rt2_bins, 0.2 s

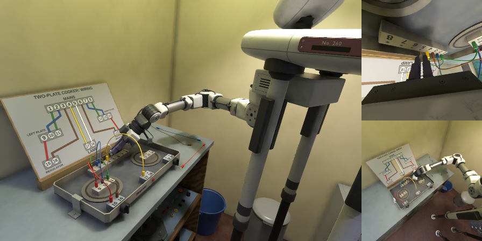R 564 495 84, 13 69 -71, -98 18 0, 7. Base. Camera -227 710 539, 77 -53 -35, -54 -84 9

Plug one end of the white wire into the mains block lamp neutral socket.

0 129 128 123 130 129 128 255 128 128 128
